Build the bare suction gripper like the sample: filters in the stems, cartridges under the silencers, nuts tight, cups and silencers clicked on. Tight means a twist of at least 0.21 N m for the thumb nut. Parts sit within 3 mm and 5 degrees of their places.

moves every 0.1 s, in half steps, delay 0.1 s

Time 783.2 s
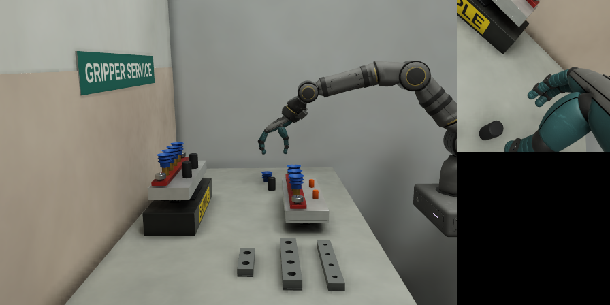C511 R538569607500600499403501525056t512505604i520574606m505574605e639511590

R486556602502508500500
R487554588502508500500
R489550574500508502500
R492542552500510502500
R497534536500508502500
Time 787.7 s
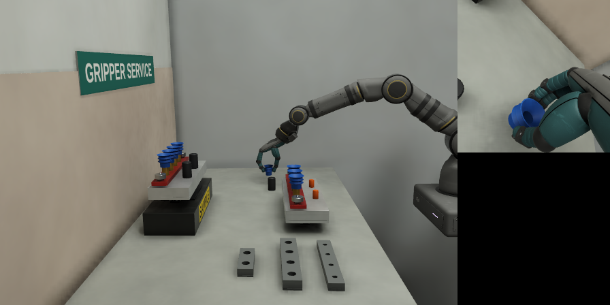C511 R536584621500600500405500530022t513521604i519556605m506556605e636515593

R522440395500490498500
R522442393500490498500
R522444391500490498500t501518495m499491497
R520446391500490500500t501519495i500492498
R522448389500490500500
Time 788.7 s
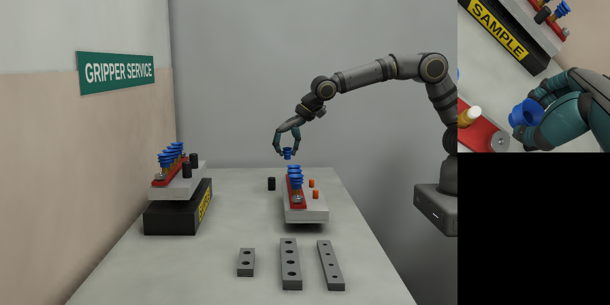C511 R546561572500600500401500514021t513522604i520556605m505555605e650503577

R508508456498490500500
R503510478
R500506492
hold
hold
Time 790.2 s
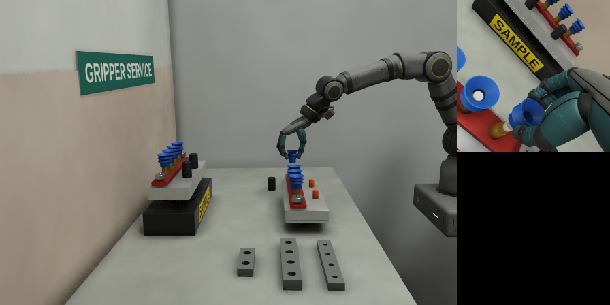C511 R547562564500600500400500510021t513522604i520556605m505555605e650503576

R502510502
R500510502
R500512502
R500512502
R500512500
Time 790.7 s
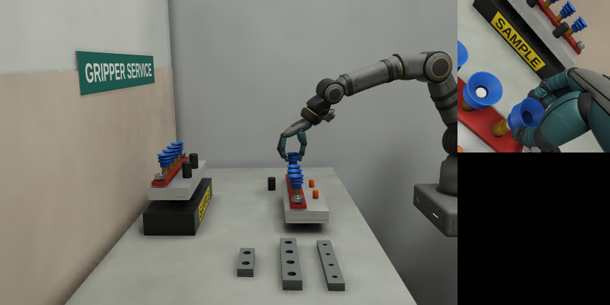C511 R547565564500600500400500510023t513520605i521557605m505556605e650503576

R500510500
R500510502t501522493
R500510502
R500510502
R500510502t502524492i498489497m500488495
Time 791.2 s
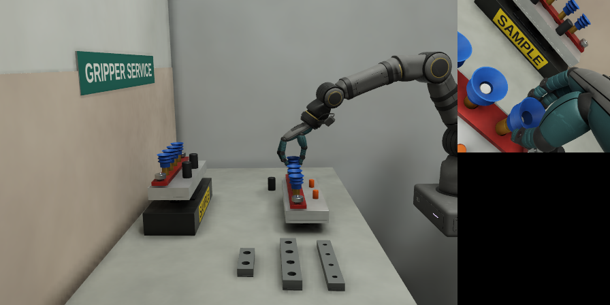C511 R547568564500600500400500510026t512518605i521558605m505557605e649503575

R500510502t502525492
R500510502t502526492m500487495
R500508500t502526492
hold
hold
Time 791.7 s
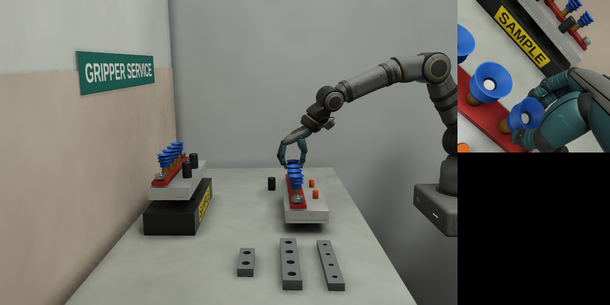C511 R547570564500600500400500510028t512517605i521558606m505557605e649503575

hold
R500504502t503531489i497485496m500485494
R500512502t504535486i497483495m500483493
R502518502t504536485i497482494m500482492
R500522502
R500524502
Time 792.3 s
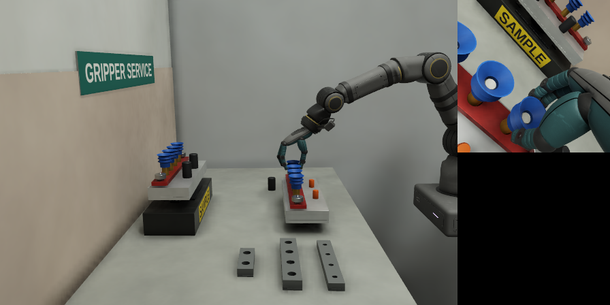C511 R547570564499600500400499510027t512518605i520559606m506557605e649503575

hold
R502512500
R502502500
R502496500
R502492500
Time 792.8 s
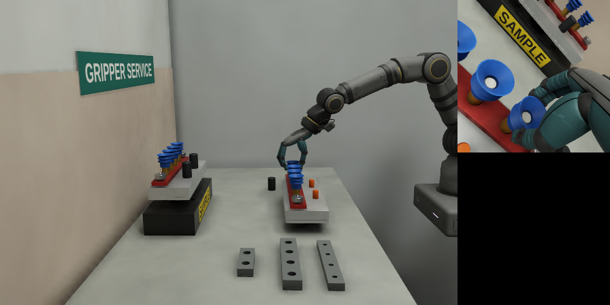C511 R547571564500600500400500510027t512518604i520558605m506557605e649504575

R502492500
R502492500
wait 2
R502496500t502519495i499490498m499491497
R502498500t500499500i500499500m500499500
Ri500501500m500501500
Rt500499500i499501500m500501500
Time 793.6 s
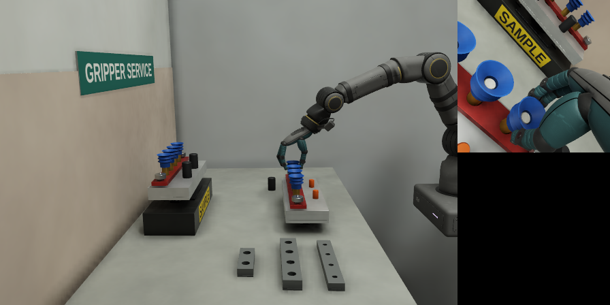C511 R547570564500600500400500510031t512516605i521560606m506559606e649503575

Rt500499500i499502500m500501500
Rt500498500i500502500m500502500
Rt500493499i500508499m500508499
Rt500493500i500509499m500512499
Rt501495500i500506500m499508500
Rm499503500
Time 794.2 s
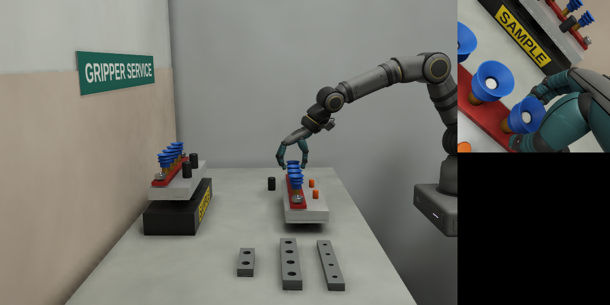C511 R548570564500600500400500510047t512510604i520569605m506569605e649503575

R498498502t501504500i500497500m499497500
R498486502t500505500i500495500m500495500
R498468502t500502500i499500500m500499500
R498444504t500509499i499497499m500496499
R500428514t500501500i500499500m500498500
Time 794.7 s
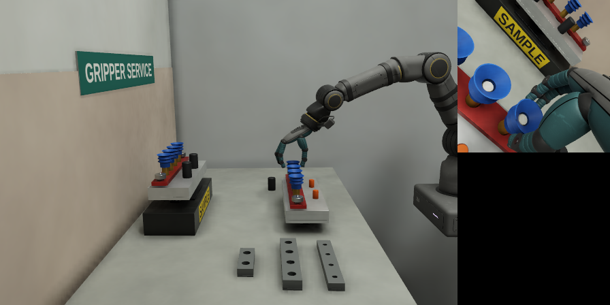C511 R547567564500600500400500510042t513512605i520567606m505567605e650503576

R504432546t500506500i500496500m500497500
R509450580t500497500i500499500m500500501
R510486606t500498500
R512522614i500501500
R512550616
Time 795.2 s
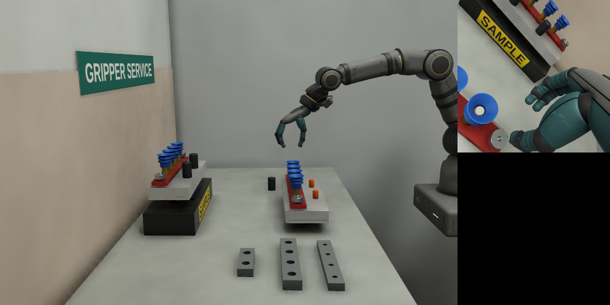C511 R549556579500600499400500510038t513514604i520564605m505565606e653501581

R512566612
R510574606
R509578598
R509574584
R508568570502500500500
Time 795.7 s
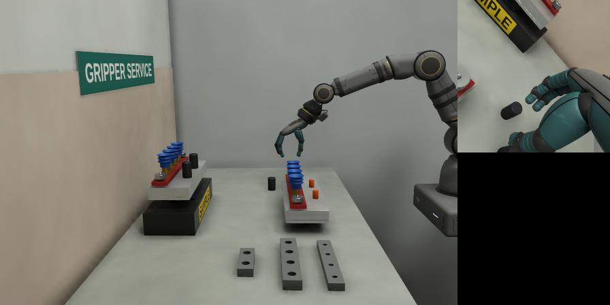C511 R551572603500600499400500509039t513514604i520565605m505565606e650503589

R506556550
R503544532
R502526514
R500510506
hold
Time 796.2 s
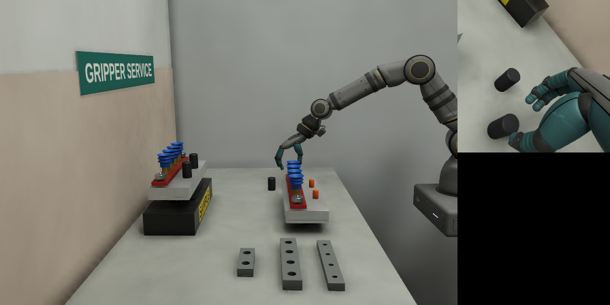C511 R552583612500600500400500509039t513514604i520565605m505565606e648505593

hold
R500500500
R500502500t500503500i500497500m500496499
R502514498t500505500i500495500m500494499
R502528496
R502540496t500504500i500495500m500495500
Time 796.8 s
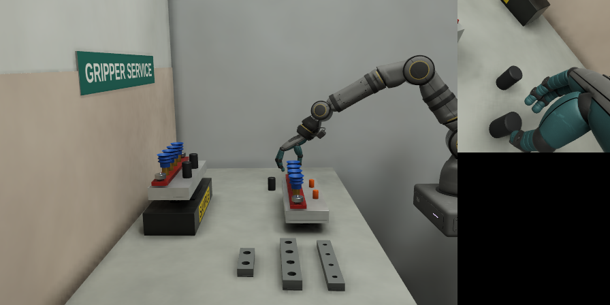C511 R552585612500600500400500509031t513517604i520561605m505560605e647506594

R502540498t500504500i500495500m500496500
R500532500t500504500i500495500m500496500
R500522500t500504500i500495500m500496500
R500512500t500504500i500495500m500496500
Rt500499500i500495500m500496500
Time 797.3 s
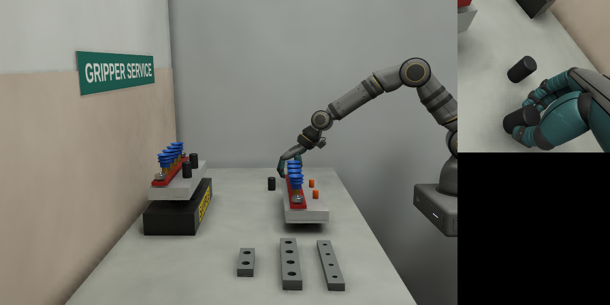C511 R553592611500600500400500509020t513522605i520555606m505555605e645507595

Rt500501500i500499500m500501500
Rt501511497i499495498m500497498
Rt502522493i499492497m500493497
Rt503526490i498488495m499489495
hold
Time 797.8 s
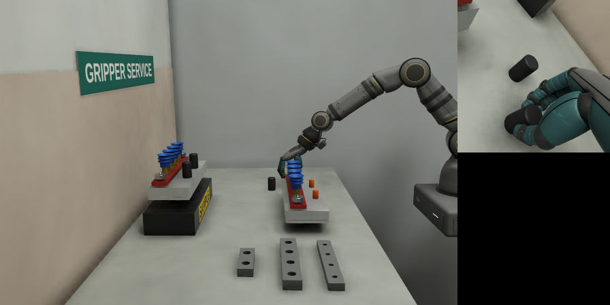C511 R553592611500600500400500509017t513524604i520553605m505554604e645507595

R500498500t502523491i498487495m499488495
R500488498500492500500t501516495i499491497m500491497
R500474494500484500500
R503460484500472500500m500492497
R503452474500464500500
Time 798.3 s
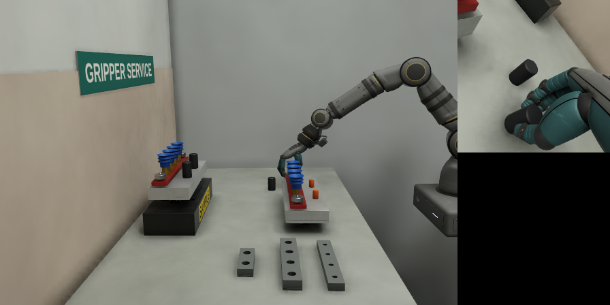C511 R553588610500600500400500501017t513524604i520553605m505554605e647506596

R505444460498458500500
R506440448498456500500t502519494i498490497m500490496
R508434438498456500500t502518494i498491497m500491496
R508432430500456500500t502520493i498490497m500490496
R509432426500456500500t502523491i498488496m500489495
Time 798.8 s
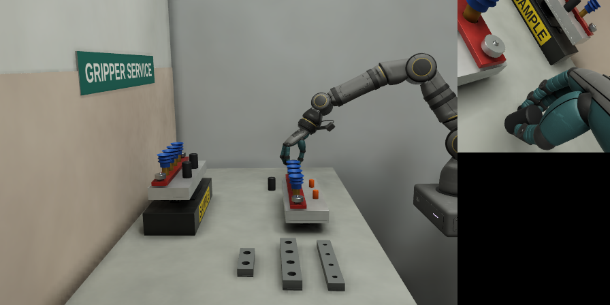C511 R554574598500600500406500467017t513524604i520553605m505553605e652504597

R509434424500456500500t503524491
R511438422498456500500
R511440418498456498500m499488495
R511446416500456498500
R509452412500456500500
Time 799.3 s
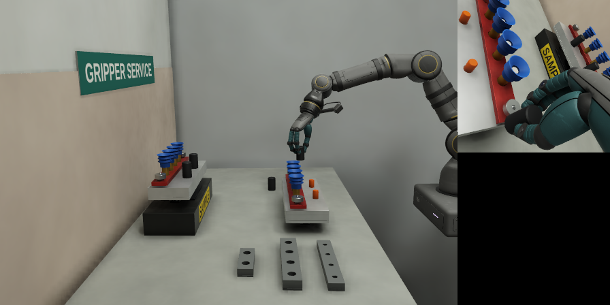C511 R557560579500600500423500436016t513524604i520552605m505553605e652503595

R511464410500456500500t502521493i498490497m500490496
R511478408498456500500t502516495i499492498m500492497
R511506416498456500500
R508532430498456500500i499491497
R506550454500456500500i498491497
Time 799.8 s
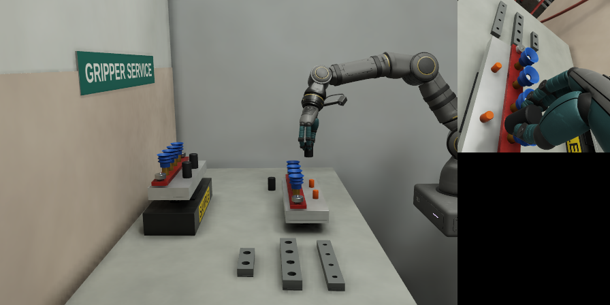C511 R559558560500600500450500413017t513524604i521553605m505553605e647505593

R503552474500456500500
R500546490500456500500
R500536496498458498500
R500522500498472500500
R500510502
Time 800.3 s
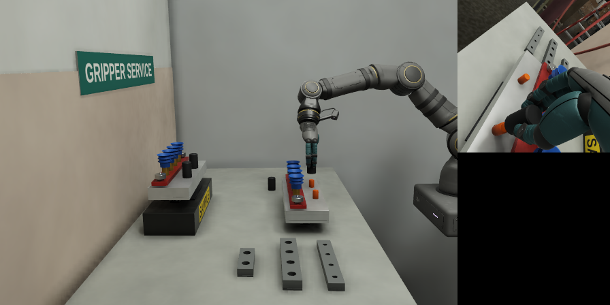C511 R560568556500600500480500402017t513524604i520553605m505553605e638513595

R500502502500498500500
hold
hold
hold
R502502500
R502506500
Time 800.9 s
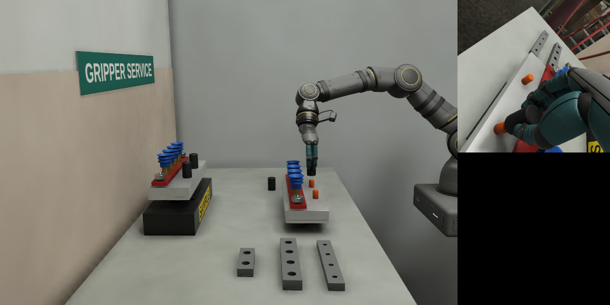C511 R560568556500600500481500402017t513524604i520553605m505553605e638513595

R502510500
R502512500
R502512502
R500512502
R500512502
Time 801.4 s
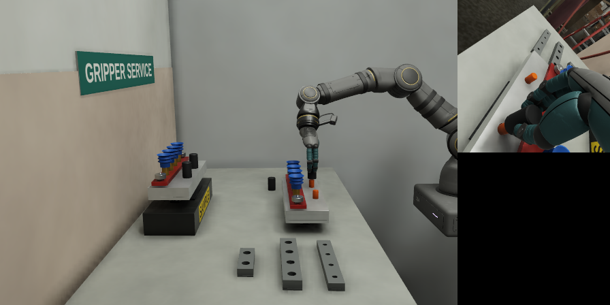C511 R560571556500600500481500402017t513524604i520553605m505553605e638514596

R500514500
R500512500
R500512502
R500512502
R500512502
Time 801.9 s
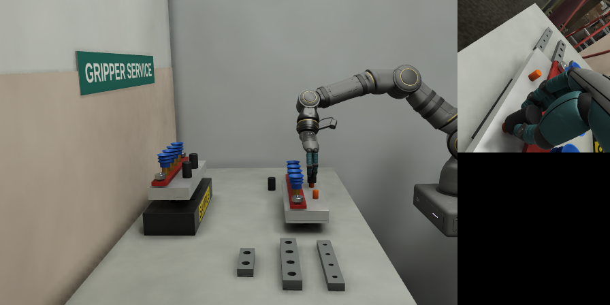C511 R560574556500600500481500402017t513524604i520553605m505553605e638514596

R500512500t500517495
R500512500
hold
hold
R500500502
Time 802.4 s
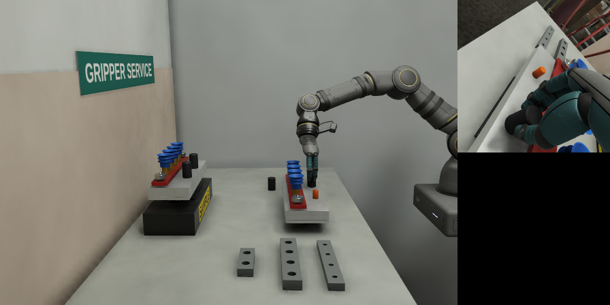C511 R560576556500600500481500402017t512524604i520552605m505553605e637515596

hold
hold
R500506502t503518494
R500512500
R500516500
R500520500t503520493i498490497m500490496
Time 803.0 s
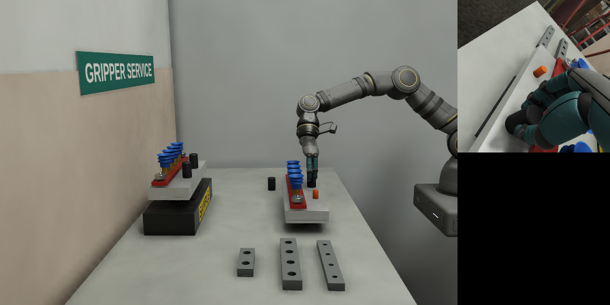C511 R560577556500600500481500402016t512524604i520552605m505553604e637515596

R500520502t503523491i498489496m500489495
R500518502t503525490i498488495m500488495
R500508502i499488496
R500500502t503526490m500489496
R500494502
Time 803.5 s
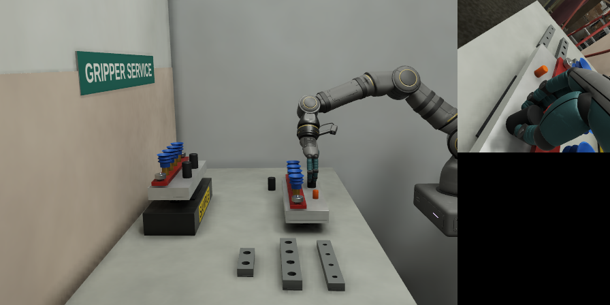C511 R560577556500600500481500402016t512524604i520552605m505553604e637515596

R500490502
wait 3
R500496500t501513496i498493498m499494497
R500498500t500499500i500499500m500499500
Ri500501500m500501500
Rt500499500i500502500m500502500
Rt500499500i500502500m500503500
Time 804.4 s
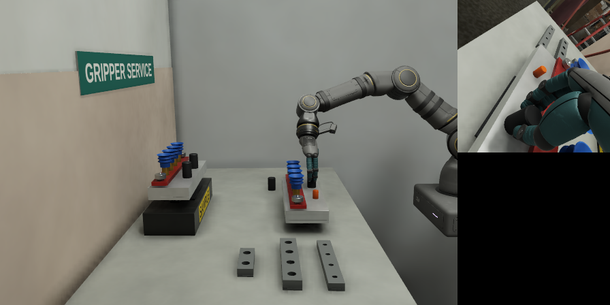C511 R560577556500600500481500402021t513521604i521554606m506555605e637515596

Rt500498500i500503500m500503500
Rt500494500i500507500m500506500
Rt500495500
Rt500497500
R500498502i499502500
R500486502t500497500i499504500m500504500
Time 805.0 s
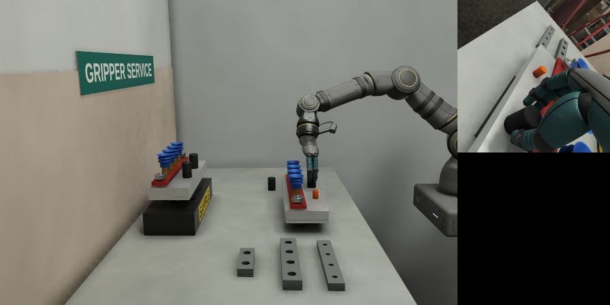C511 R560577556500600500481500402032t512516604i521561606m506561605e637515596

R500470502
R498448504500506500500
R496430510500512500500
R485420529500520500500
R474424553500524500500
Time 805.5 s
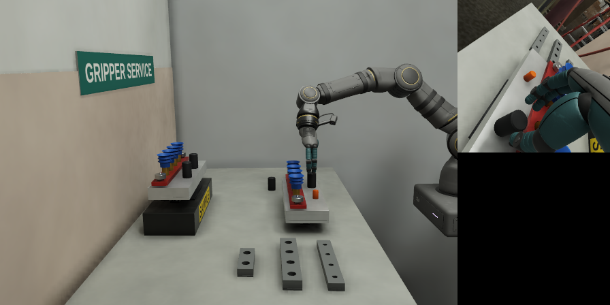C511 R559567557500600500477500403039t512514604i520565606m506565605e640512595

R459448579500528500500
R453476596500528500500
R448506606500528500500
R448526608500528500500
R448542604500530500500
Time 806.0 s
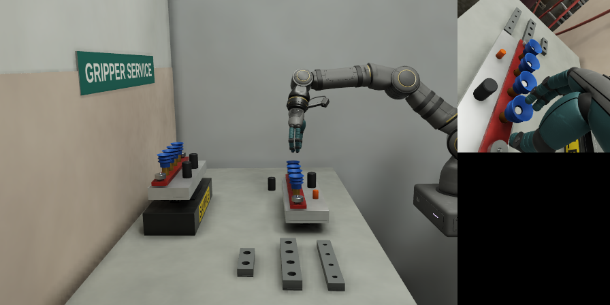C511 R550559576500600500456500410039t512514604i520565606m506565605e635518599

R450552600502530500500
R453560592502528500500
R457566585500528502500
R466568569500528502500
R474564553500530502500
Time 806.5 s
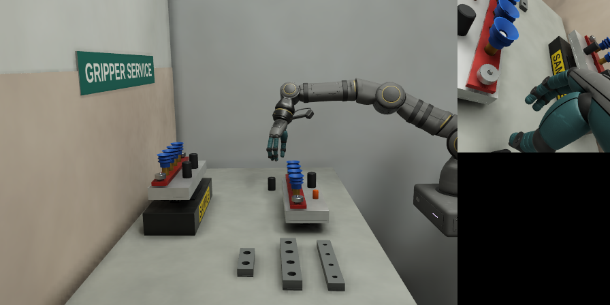C511 R539572598500600499437500422039t512514604i520565606m506565605e629530605

R485554533502530500500
R491544520502528500500
R496524508
R498510504500508500500
hold
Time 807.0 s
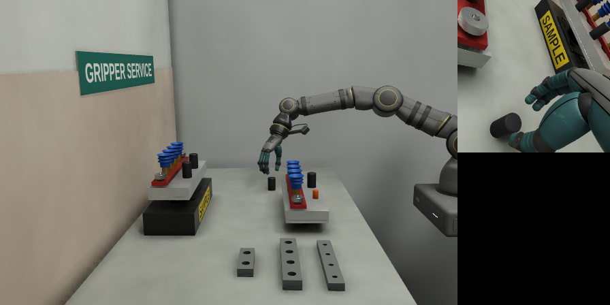C511 R536583604500600500423500436039t512514604i520565606m506565605e630530606

hold
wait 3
R500498498
hold
hold
hold
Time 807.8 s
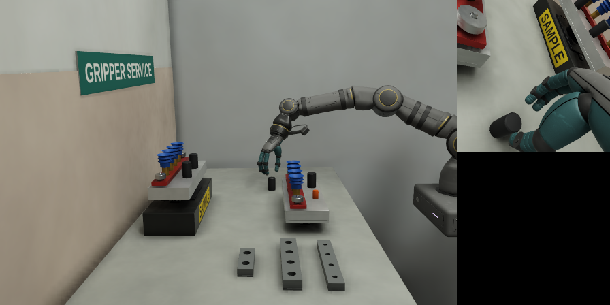C511 R536583604501600500423500436039t512514604i520565606m506565605e630529606

R502514498t500504500i500496500m500497500
R502530498t500506500i500494500m500495500
R502540498500500502500i500494500
R502540498t500505500i500494500m500495500
R502532500t500504500i500494500m500495500
R500522500t500504500i500494500m500495500
